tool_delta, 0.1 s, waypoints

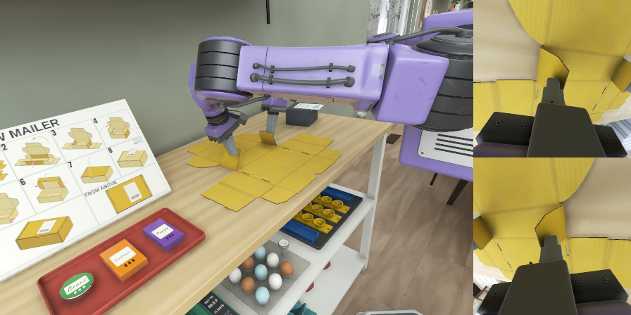R 91 360 954, -21 95 -23, 65 31 70, 0. L -49 360 804, 21 95 23, 65 -31 69, 0. Base. Camera 423, -4 43 90, 100 10 0

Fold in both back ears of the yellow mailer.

R500481537498500500501 L500519537502500500500 B500500500
